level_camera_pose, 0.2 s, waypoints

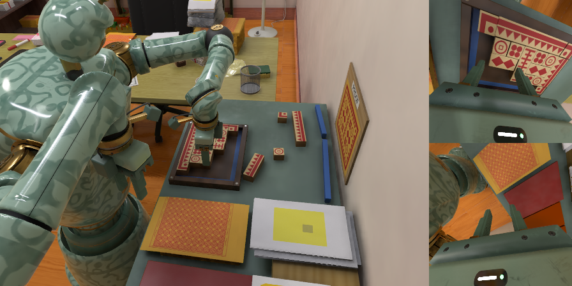R -190 469 393, 0 100 -1, 87 0 -49, 39. L -59 650 671, -3 99 10, 11 -10 99, 66. Base. Camera 1511, -4 68 74, 100 6 0
R453617348500600499587500451039 L485662418497599510511490599066 B500500500

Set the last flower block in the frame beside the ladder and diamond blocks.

L493659410492600503487496599037
